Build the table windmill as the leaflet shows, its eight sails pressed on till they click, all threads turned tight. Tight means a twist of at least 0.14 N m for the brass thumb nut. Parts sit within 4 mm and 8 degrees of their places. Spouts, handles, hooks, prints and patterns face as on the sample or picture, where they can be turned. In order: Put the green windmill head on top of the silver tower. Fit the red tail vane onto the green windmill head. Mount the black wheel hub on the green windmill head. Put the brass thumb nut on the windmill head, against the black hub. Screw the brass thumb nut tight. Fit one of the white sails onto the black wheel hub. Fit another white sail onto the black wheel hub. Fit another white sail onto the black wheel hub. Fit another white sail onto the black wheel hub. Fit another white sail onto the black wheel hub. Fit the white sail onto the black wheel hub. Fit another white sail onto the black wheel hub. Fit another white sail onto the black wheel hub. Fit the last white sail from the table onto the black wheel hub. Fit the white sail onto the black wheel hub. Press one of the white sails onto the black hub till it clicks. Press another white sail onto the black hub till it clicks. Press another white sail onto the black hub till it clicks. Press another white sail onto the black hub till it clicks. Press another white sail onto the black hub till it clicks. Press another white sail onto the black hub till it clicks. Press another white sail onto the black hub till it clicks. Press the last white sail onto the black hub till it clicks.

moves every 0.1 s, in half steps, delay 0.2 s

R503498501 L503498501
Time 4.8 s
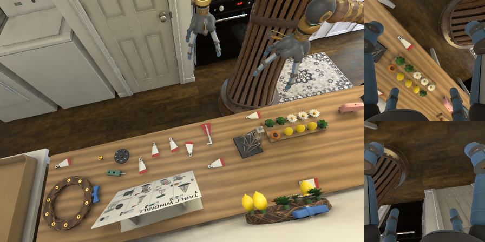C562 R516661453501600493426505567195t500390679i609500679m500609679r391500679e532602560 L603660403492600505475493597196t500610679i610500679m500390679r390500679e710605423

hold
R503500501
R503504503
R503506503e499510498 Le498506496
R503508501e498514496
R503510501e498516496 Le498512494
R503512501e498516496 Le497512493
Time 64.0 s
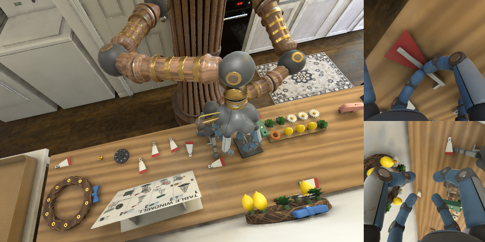C562 R535641302512594470555519582055t500462679i537500679m500537678r463500679e434597367 L521735351500600500598500521004t500511664i640500662m500487664r360500662e611645398

Li504500497r496500497
Lt500504499i504500496r496500496
Li503500497m500499499r497500497
Li502500498r498500498
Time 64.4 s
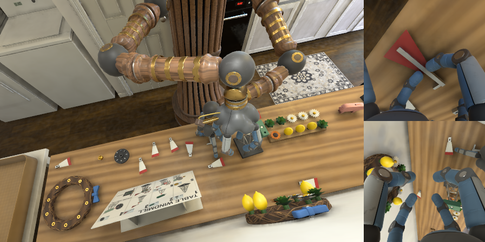C562 R535641302512594470555519582055t500462679i537500679m500537678r463500679e434597367 L521735351500600500598500521018t500519664i642500661m500481663r358500661e611645398

hold
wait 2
L501494502
L501484502
L502470504
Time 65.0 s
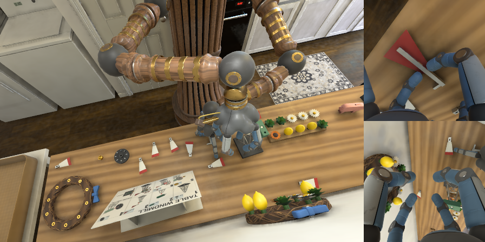C562 R535641302512594470555519582055t500462679i537500679m500537678r463500679e434597367 L521735351500600500598500521020t500519663i646500657m500480662r354500657e611645398

L502454504
L501450502e507476495
L501462502e502480495
L503480501e501490497
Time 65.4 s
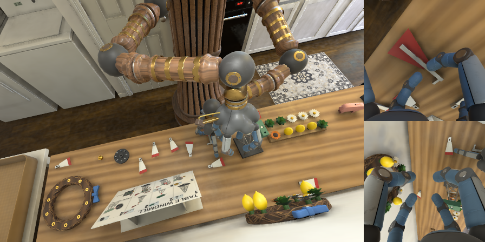C562 R535641302513594470555519582055t500462679i537500679m500537678r463500679e434597367 L521729351500600500598500521020t500520663i646500657m500480662r354500657e612643397

L501490502
L501496502
hold
hold
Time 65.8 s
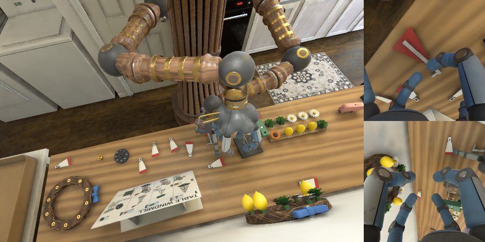C562 R535641302512594470555519582055t500462679i537500679m500537678r463500679e434597367 L521724351500600500598500521020t500520663i646500657m500480662r354500657e613640397

L501512502501500502500
L501526502
L502540504
L502546504
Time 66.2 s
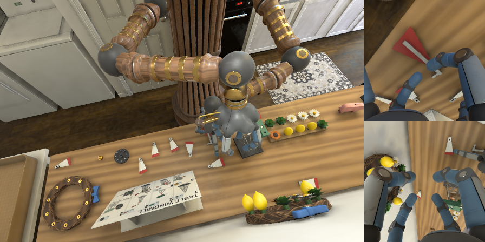C562 R535641302513594470555519582055t500462679i537500679m500537678r463500679e434597367 L520726351500600500598500521020t500520663i646500657m500480662r354500657e613640397

L501538502
L501522502e494510502
Le498500501
L501500502
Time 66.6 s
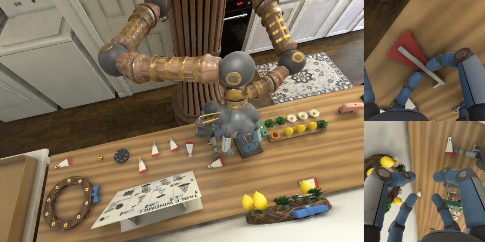C562 R535641302512594470555519582055t500462679i537500679m500537678r463500679e434597367 L520735351500600501598500521020t500520663i646500657m500480662r354500657e612646398

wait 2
Lt500497500m500502500
Lt500495500m500505500
hold
Lt500495500m500505500
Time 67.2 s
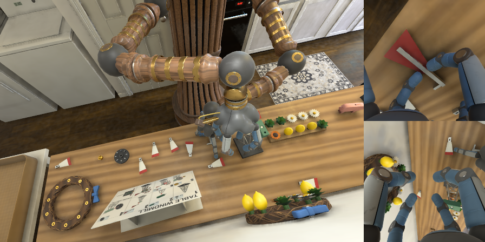C562 R535641302512594470555519582055t500462679i537500679m500537678r463500679e434597367 L520735351500600500598500521019t500519663i646500657m500481663r354500657e612645398

Lt500495500m500505500
Lt500495500m500505500
Lt500495500m500505500
Lt500497497i499500501m500505496r501500501
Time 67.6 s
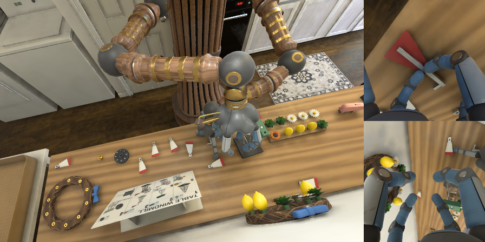C562 R535641302512594470555519582055t500462679i537500679m500537678r463500679e434597367 L520735351500600500598500521007t500512663i646500657m500486663r354500657e612645398

Li497500503r503500503
Li496500503m500505495r504500503
Lt500497497i495500504m500506496r505500504
Lt500496497i495500504m500506495r505500504
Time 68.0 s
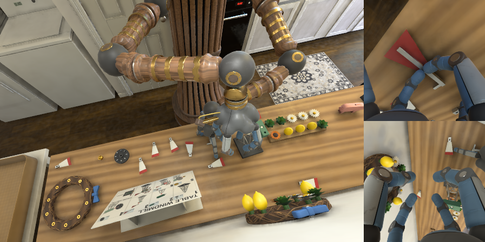C562 R535641302512594470555519582055t500462679i537500679m500537678r463500679e434597367 L520735351500600500598500521003t500511663i645500658m500488663r355500658e612645398

hold
L502498504t500495496i497500503m500508494r503500503
L502488504
L502472504t500494495i498500502m500509493r502500502
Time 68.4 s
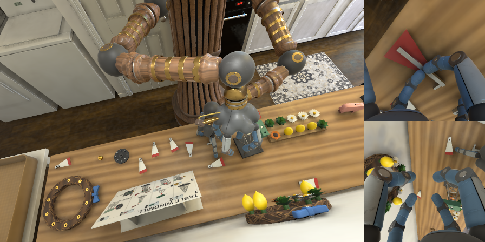C562 R535641302512594470555519582055t500462679i537500679m500537678r463500679e434597367 L520735351500600500598500521004t500511662i639500663m500488662r361500663e612645398

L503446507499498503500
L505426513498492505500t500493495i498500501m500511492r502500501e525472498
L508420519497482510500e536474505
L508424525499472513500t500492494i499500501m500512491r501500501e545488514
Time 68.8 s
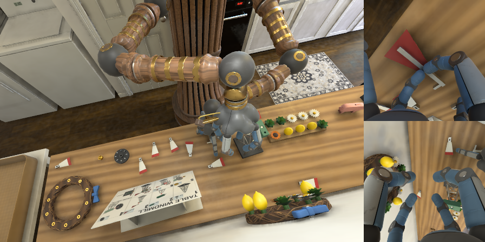C562 R535641302513594470555519582055t500462679i537500679m500537678r463500679e434597367 L520730351499600500598501521004t500511662i637500665m500488662r363500665e613643398

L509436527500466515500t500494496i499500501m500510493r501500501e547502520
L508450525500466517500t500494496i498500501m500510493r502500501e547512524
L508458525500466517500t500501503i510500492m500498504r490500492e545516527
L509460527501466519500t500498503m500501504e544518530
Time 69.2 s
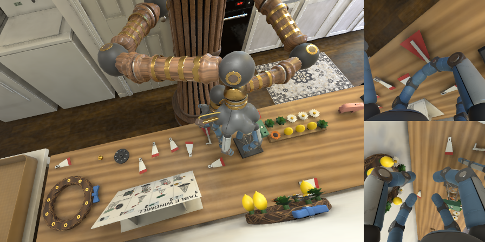C562 R535641302513594470555519582055t500462679i537500679m500537678r463500679e434597367 L522713356490599497591510540000t500507660i636500666m500493659r364500666e623640401

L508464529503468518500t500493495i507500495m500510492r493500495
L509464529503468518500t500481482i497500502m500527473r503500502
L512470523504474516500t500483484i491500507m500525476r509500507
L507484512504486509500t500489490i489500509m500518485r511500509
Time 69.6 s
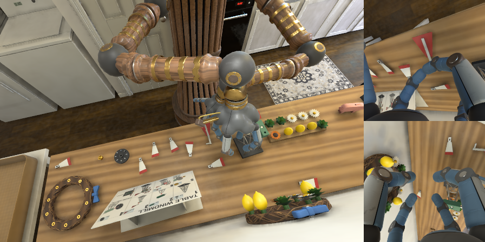C562 R535641302513594470555519582055t500462679i537500679m500537678r463500679e434597367 L523705361478597493576521562000t500507663i645500659m500492663r355500659e634643407

Lt500493494i487500509m500512491r513500509
L498500501t500497497i488500508m500506495r512500508
L499498503500500500500t500501499i491500506m500500499r509500506
L499502498499502498500t500503500i498500501m500498500r502500501
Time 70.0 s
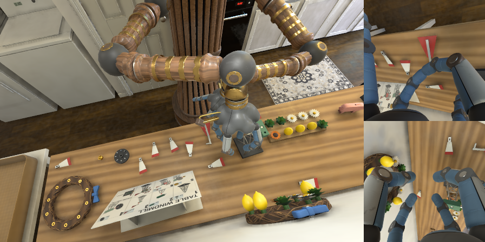C562 R535641302512594470555519582055t500462679i537500679m500537678r463500679e434597367 L524701364472596492565525571000t500506661i631500670m500493661r369500670e638646411

L500508489499504498500t500508501i511500493m500492501r489500493
L498514479498510494500t500513501i521500485m500487502r479500485
L496518474495518489500t500512501m500487502
L494520468493524483500t500507500i512500491m500492501r488500491
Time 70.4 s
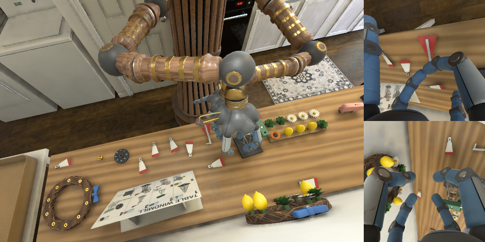C562 R535641302512594470555519582055t500462679i537500679m500537678r463500679e434597367 L524702362472596492567525570001t500511662i623500675m500490661r377500675e637646411

L492522464492530481500t500502500i505500496r495500496
L494524464492532481500t500499500i505500495r495500495
L494524464494532481500i504500496m500501500r496500496e450472466
L494526464496532480500i504500496r496500496e448470467
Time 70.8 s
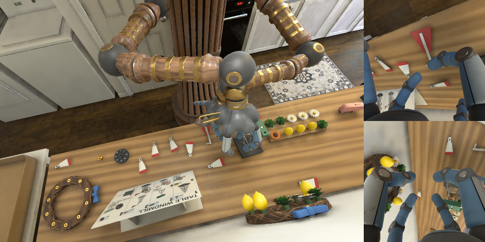C562 R535641302512594470555519582055t500462679i537500679m500537678r463500679e434597367 L523707355482598493581519556024t500522663i642500661m500479663r358500661e630642405

L495528465496532480500t500499500i503500497r497500497
L497536476497530482500
L498540486498526484500t500499500m500501500
L500540496498516490500i503500497r497500497
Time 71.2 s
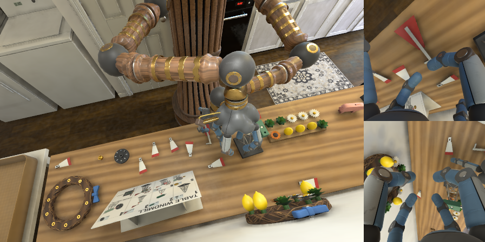C562 R535641302512594470555519582055t500462679i537500679m500537678r463500679e434597367 L522713347495600493594507534022t500521663i642500661m500479663r358500661e619636398

L500532500498506496500
L501520502i503500497r497500497
Li503500497r497500497
Li506500494r497500497
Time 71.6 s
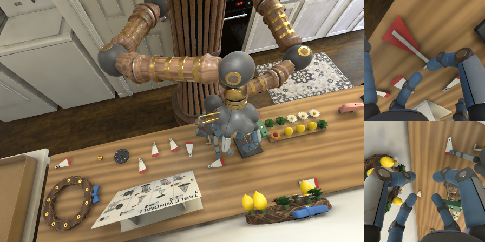C562 R535641302512594470555519582055t500462679i537500679m500537678r463500679e434597367 L522722344502600493598500521021t500520663i640500663m500480663r360500663e613638396

L502498504i507500494r497500497
hold
Li503500497
L501502502i503500497
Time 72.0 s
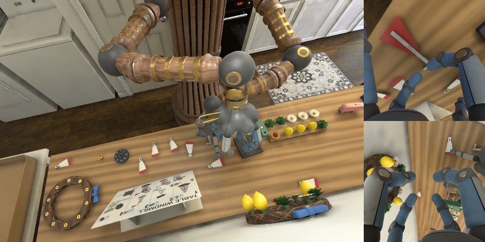C562 R535641302512594470555519582055t500462679i537500679m500537678r463500679e434597367 L522723344502600493598500521021t500520663i640500662m500480663r362500665e613638396

L499514503r494500495
L496532506498502501500i502500498e492512501
L497548508
L498554505r495500496
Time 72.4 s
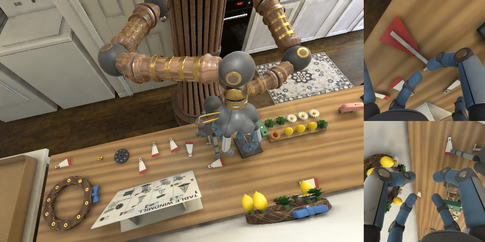C562 R535641302512594470555519582055t500462679i537500679m500537678r463500679e434597367 L522724344502600493598500521021t500520663i645500658m500480663r363500665e613639396

L499544503500502500500r495500496
L502526504r495500496
L502508504r496500496
hold
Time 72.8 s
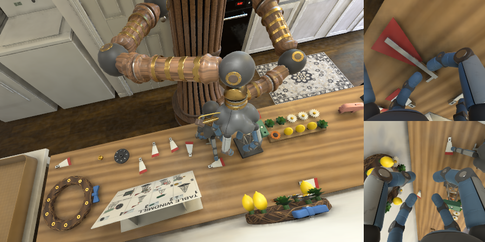C562 R535641302512594470555519582055t500462679i537500679m500537678r463500679e434597367 L521735345502600493598500519021t500520663i646500657m500480663r358500661e611644397

L501498502
hold
Lt500497500m500503500
Lt500495500m500505500
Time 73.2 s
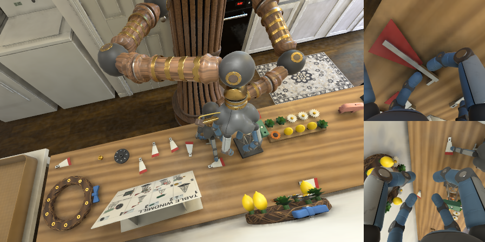C562 R535641302512594470555519582055t500462679i537500679m500537678r463500679e434597367 L521736345502600492598500519021t500520663i646500657m500480663r355500658e611645398

Lt500495500
Lt500495500m500505500
Lt500495500m500505500
Lt500495500m500505500
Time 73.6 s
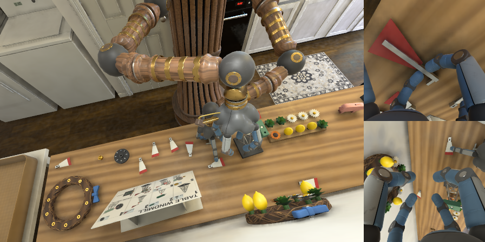C562 R535641302512594470555519582055t500462679i537500679m500537678r463500679e434597367 L521736345502600492598500519011t500515663i646500657m500484663r354500658e610645398

Lt500500499m500501499
Lt500489490i496500504m500517485r504500504
Lt500480480i493500506m500531468r507500506
Lt500476476i492500506m500535461r508500506
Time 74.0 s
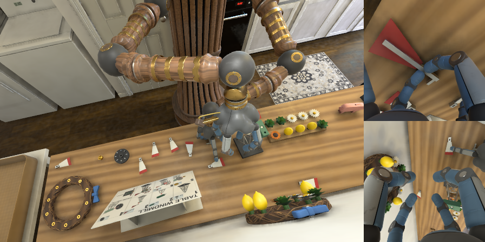C562 R535641302512594470555519582055t500462679i537500679m500537678r463500679e434597367 L521736345502600492598500519006t500512663i646500657m500487663r354500658e611645398

Li492500506m500535461r508500506
Lt500475475i492500506m500536460r508500506
Li492500505r508500505
Li492500505m500536459r508500505
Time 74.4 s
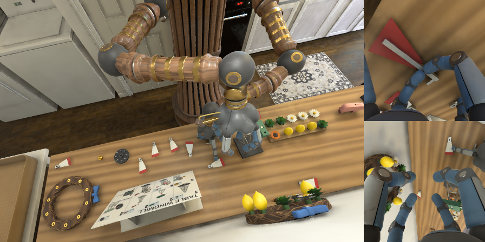C562 R535641302512594470555519582055t500462679i537500679m500537678r463500679e434597367 L521736345502600492598500519004t500511662i637500665m500488662r363500665e611645398

Lt500475474i492500505r508500505
L501498502i492500505r508500505
L502488504i492500505r509500505
L502470504498498501500i492500505r508500504
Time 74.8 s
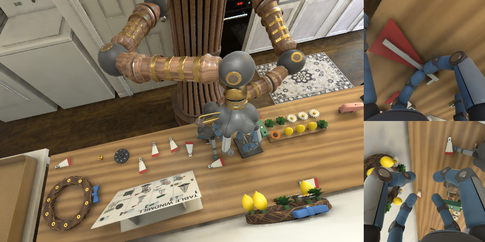C562 R535641302512594470555519582055t500462679i537500679m500537678r463500679e434597367 L521736345502600492598500519004t500511662i630500669m500488662r373500671e611645398

L503444507499496503500i491500505r506500503e516472496
L503426518500492504500r505500502
L504422531498482512500
L505428539498472516500i496500502
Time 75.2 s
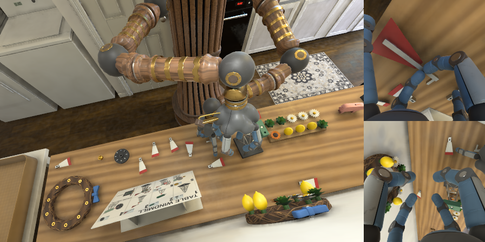C562 R535641302513594470555519582055t500462679i537500679m500537678r463500679e434597367 L521728346500600492598501521003t500511662i621500675m500488662r382500676e613642397

L506444543499468520500
L504458542501466519500e547516526
L503468540502466521500e544520528
L505472539502468521500
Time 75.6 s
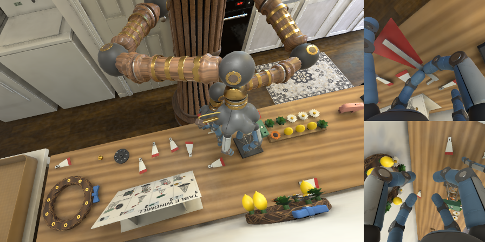C562 R535641302513594470555519582055t500462679i537500679m500537678r463500679e434597367 L521714354490599489590514541003t500511662i617500677m500488662r385500677e623640401

L509472539504470520500
L514468535506470521500
L519466527506470521500
L523462519506470521500
